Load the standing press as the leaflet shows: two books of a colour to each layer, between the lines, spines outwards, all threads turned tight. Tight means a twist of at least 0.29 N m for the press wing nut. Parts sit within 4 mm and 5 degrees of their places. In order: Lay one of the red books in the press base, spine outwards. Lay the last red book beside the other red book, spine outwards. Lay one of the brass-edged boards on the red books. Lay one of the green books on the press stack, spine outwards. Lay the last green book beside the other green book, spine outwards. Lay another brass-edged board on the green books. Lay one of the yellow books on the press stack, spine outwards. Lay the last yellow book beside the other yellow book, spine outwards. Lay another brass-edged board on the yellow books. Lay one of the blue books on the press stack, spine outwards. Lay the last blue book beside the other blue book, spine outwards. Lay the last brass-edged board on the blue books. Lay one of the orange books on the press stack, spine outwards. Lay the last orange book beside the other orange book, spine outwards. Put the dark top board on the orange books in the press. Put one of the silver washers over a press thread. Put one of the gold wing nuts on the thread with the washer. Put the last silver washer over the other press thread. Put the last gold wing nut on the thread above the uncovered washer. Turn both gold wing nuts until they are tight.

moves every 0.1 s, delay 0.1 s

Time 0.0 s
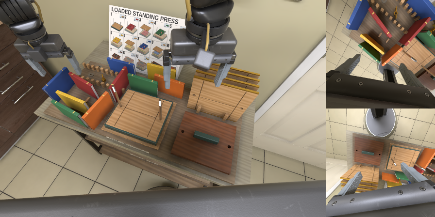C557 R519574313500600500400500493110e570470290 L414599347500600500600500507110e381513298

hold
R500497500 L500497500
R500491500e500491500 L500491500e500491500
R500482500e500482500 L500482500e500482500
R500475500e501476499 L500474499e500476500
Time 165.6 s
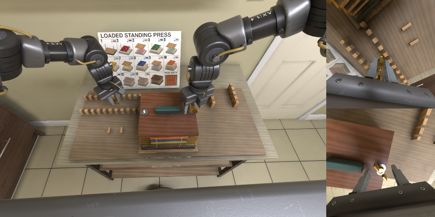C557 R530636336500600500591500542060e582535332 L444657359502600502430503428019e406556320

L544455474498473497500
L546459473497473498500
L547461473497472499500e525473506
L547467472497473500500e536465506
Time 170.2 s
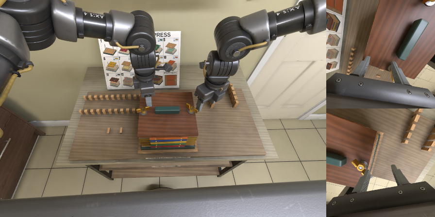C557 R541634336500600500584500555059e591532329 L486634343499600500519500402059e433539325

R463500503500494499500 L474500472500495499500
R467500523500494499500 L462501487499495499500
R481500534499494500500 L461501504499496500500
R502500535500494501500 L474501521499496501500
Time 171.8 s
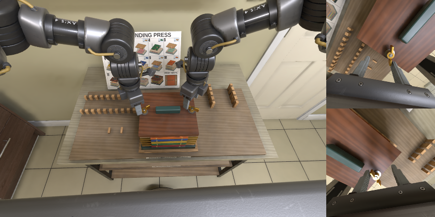C557 R530635347501600499560500580060e580532333 L472635339501600500544500410061e419541324

R535501508501495501500 L515500532500496501500e522497503
R534500488501494500500 L531499520500496501500
R524500473501494500500 L536500503500495500500
R504500468500494500500 L529499485501495500500
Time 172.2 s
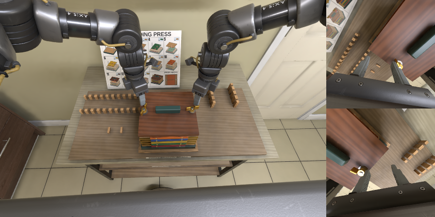C557 R541634344500600500554500584059e589529329 L480634347500600499549499413060e429541325

R484500472500494500500 L513500471501495500500e506495500
R467500487499494499500 L492500466501496499500e489488498
R460500504499494499500 L474500470500496499500
R467500521499494500500 L463500485499495499500
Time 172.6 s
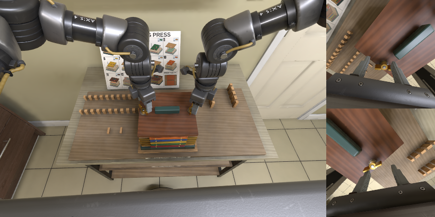C557 R533635338501600500548500588059e584530331 L481635337499600501554501416060e429539325

R481500532500494500500 L463500504499495500500
R504500531500494500500 L477501522499496500500
R523501523500494501500 L495501532500496501500
R536500505501495501500 L516500531500495501500
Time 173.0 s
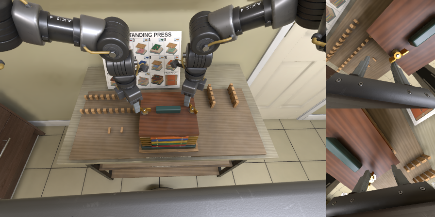C557 R530635349501600499540501592060e577531333 L470635340501600500559499419061e419539324

R537501488501495500500e531493493 L532500521500495501500
R522501473500494500500e519494495 L536500502500496500500
R503500468500494500500e505495498 L529500484501496500500
R480499474500494500500 L510499470501495499500
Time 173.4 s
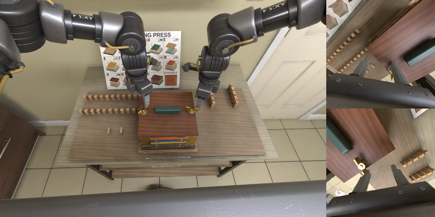C557 R538636342500600500532500595059e586529330 L481635344499600500565500424059e429541325

R465499486500494499500 L492500464500495499500
R461499504499494500500 L474500472500495499500e470499497
R467500515499494500500 L469501483499496500500e470498496
R489503502 L493503494e496500499
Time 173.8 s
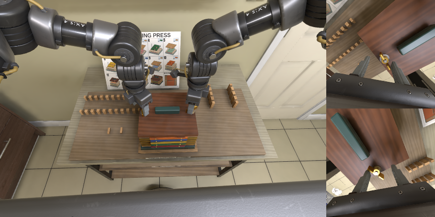C557 R527636342500600500524500597060e575530332 L475636334500600501570500429060e420541324

R510506481 L522506499
R517504479 L529504501
R512502490 L517501500
hold
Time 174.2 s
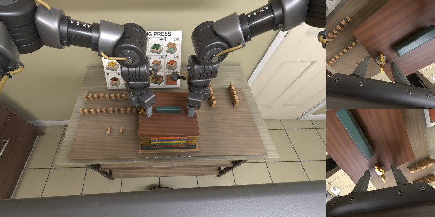C557 R529636336500600500523500597060e577530332 L481636334499600499570500429060e426541325

hold
hold
hold
hold
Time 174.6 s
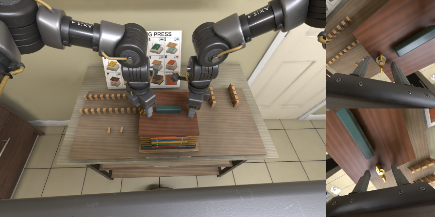C557 R530636336501600499523500597060e580530332 L482636334500600499570500429060e429541325

R504500500 L504499499
R502500500
hold
hold
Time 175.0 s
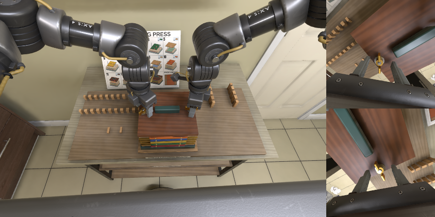C557 R530636336500600499523500597060e579530332 L482636334500600499570500429060e427541325

R498501500500500500470 L498502501500500500470
R498502499500500500460 L498503501500500500460
R499502499500500500460 L499502500500500500460
R499501500500500500460 L499501500501500500466
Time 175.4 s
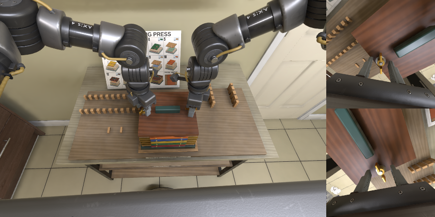C557 R529637336501600499523500597047e578530332 L481637334500600499570500429036e427542325

R499500500500500500469
hold
hold
R500500500500502500500 L499500500500502500500
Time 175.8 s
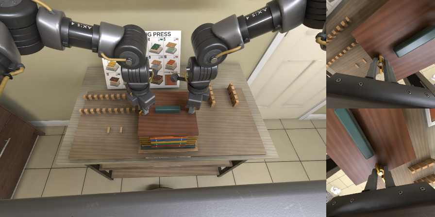C557 R529637336500600499523500597019e578531332 L481637334500600500570500428019e427542325

R500500500500513500500 L499500500500512500500
R500500500500526500500 L499500500500526500500
R500500499500541500500e502504501 L499500501500541500500e504490500
R499500499501552500500 L500500501500552500500
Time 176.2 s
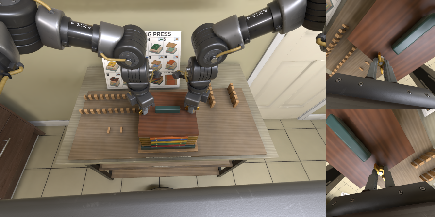C557 R530638336500600500554500584018e579533332 L481637334500600500542500409018e427541325

R499500499500557500500 L500500501500557500500
R499500499500558500500 L500500500500558500500
R499500499500558500500e504508500 L500500500501559500500e507487499
R498500499500557500500 L500500500501557500500
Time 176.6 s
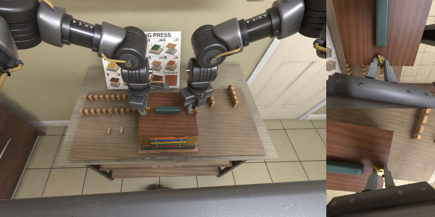C557 R530638336501600500596499529018e580536332 L481638334500600499473499404018e429538325

R498500498500549500500 L499500500500548500500
R498500499500540500500 L499500500500540500500
R498500499500534501500 L499500500500535500500e505492499
R497500499500534501500 L499500500500534500500
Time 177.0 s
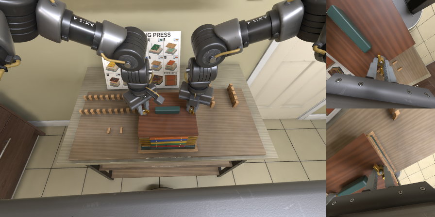C557 R530638336501600500594499465018e581539333 L481638334500600500420500440018e431534324

R497500499500534500500e499503500 L499500500500533500500
R497500499500532500500 L499500500500532500500e506491498
R497500499500525500500 L499500499500525500500
R497500499500517501500 L499500499500517500500
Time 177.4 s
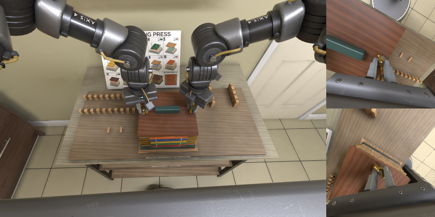C557 R530638336501600500567499425018e582540333 L481638334500600500401500484018e433530324

R497500499500512501500 L499500499500512500500
R497500499500511501500 L499500499500511500500
R497500499500511501500 L499500499500512500500
R497500499500512500500 L499500499500512500500
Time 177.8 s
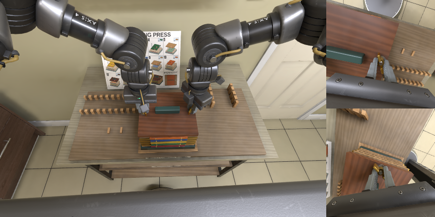C557 R530638336501600500555499416018e583541333 L481638334500600500400500498018e434529323

R497500499500512500500 L499500499500511500500
R497500499500511501500 L499500499500511500500
R497500499500511501500 L499500499500512500500
R497500499500511501500 L499500499500512500500
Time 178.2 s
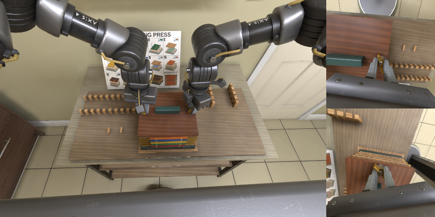C557 R530638336501600500541500409018e583542333 L481638334500600500401500514018e434528323

R497500500500511501500 L499500499500512500500
R497500500500511500500 L499500499500511500500
R497500500500512500500 L499500499500511500500
R497500500500512501500 L499500499500511500500
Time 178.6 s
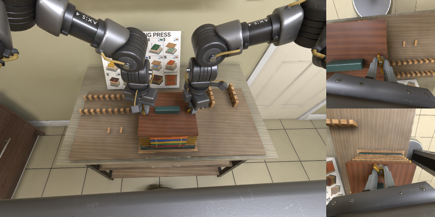C557 R530638336501600500525499403018e583543333 L481638334500600500405500531018e435528323

R497500500500511501500 L498500499499512500500
R497500500500511501500 L499500499499512500500
R497500500500512501500 L498500500500512500500e497503501
R497500500500512501500 L498500500500511500500
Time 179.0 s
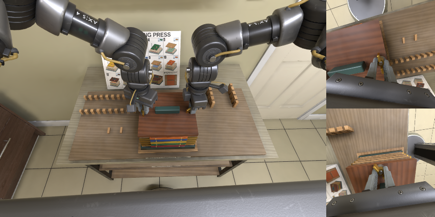C557 R530638336501600500511499401018e583543333 L481638334500600500410500544018e435527323

R497500500500511500500 L499500500500511500500
R497500500500511500500 L499500500500512500500
R499500500500499500500 L499500500500499500500
hold
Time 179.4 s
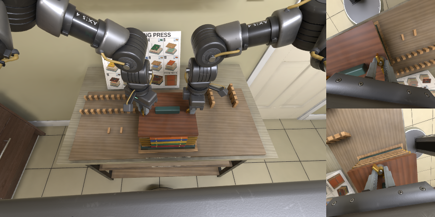C557 R530638336501600500499500400019e584544333 L481638334500600500415500553019e435528323

hold
hold
hold
R500500500500513500500
R500500500500526500500e499492500
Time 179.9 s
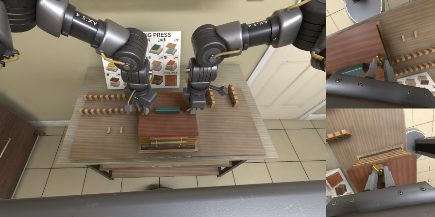C557 R530638336501600500501500400019e584545333 L481638334500600500414500550019e435528323

R500500500500534500500
R500500500500492500500e502504500
hold
hold
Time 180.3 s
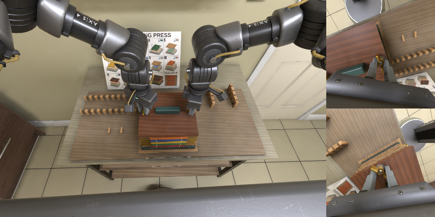C557 R530639336500600500486500401023e584544333 L481638334500600500413500550019e435529323

L500500500
hold
R500500500500502499531 L500500500500500500531
R499499500 L500499500
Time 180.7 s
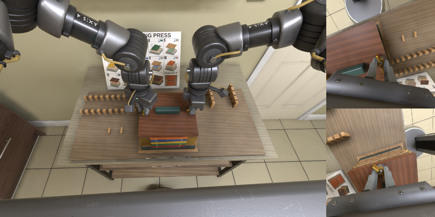C557 R530639336500600500496500400019e584545333 L481639334500600500413500550019e435529323

R500499500500502500500e499493500
Re499493500
hold
hold
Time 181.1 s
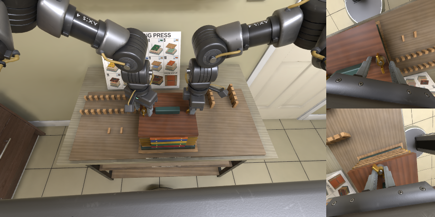C557 R530639336500600500496500400026e584543333 L481639334500600500413500550050e435529323

R500498500 L500498500
R500493500 L500493500
R500485499e499484498 L499485499
R501474499 L499474499
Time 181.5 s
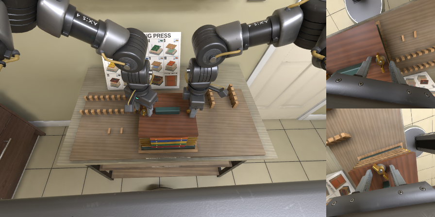C557 R530637336500600500495500400050e584541332 L481637334500600500413500550050e434527323

R503466496 L496466496
R509460492e510461490 L490461492
R517462487e516460487 L483462486
R524464483e524466484 L477464482
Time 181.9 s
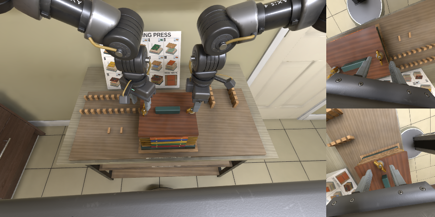C557 R532624334500600500495500400050e586530330 L479624332500600500413500550050e431518320

R527468480e529473482 L473469479
R528472480e530478481 L473472480
R525476483 L476476482
R518482488 L483482487
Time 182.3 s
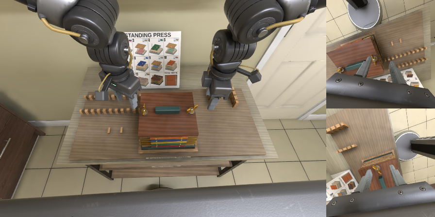C557 R543609326500600500495500400050e601516322 L468609324500600500413500550050e416504311

R511489493 L489490492
hold
hold
hold
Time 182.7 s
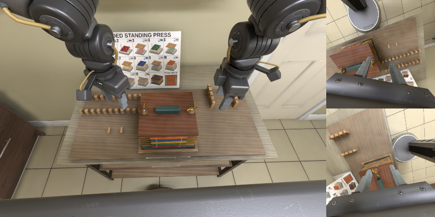C557 R547606324500600500495500400050e604514319 L464605321500600500413500550050e413502310

R500500500 L500500500
hold
hold
hold
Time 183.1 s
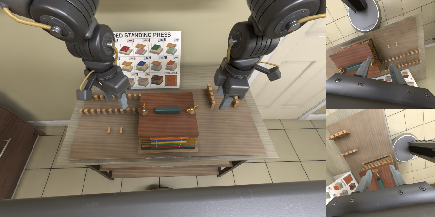C557 R547606324500600500495500400050e604514319 L464606321500600500413500550050e413502309

R498499500 L499500500
hold
hold
L499499499
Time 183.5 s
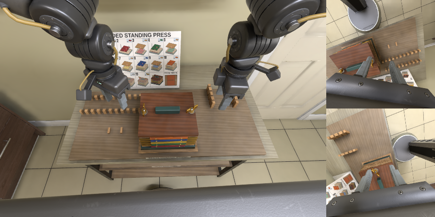C557 R547605324500600500495500400050e603514319 L464606321500600500413500550050e413502309

hold
hold
hold
hold
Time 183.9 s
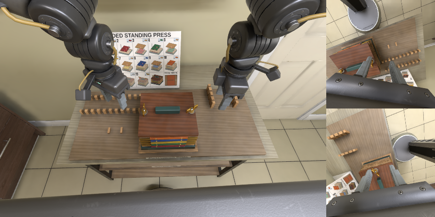C557 R547605324500600500495500400050e603514319 L464605321500600500413500550050e413502309

hold
hold
hold
hold
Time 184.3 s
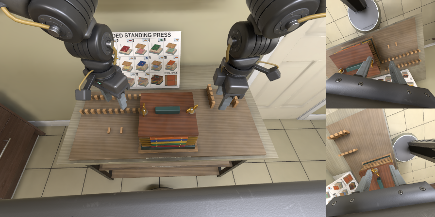C557 R547605324500600500495500400050e603514319 L464605321500600500413500550050e413502309

hold
hold
hold
hold
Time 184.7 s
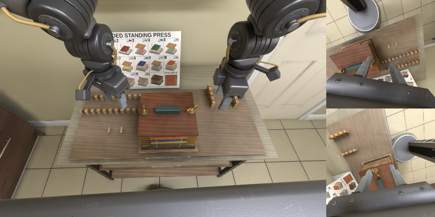C557 R547605324500600500495500400050e603514319 L464605321500600500413500550050e413502309

done
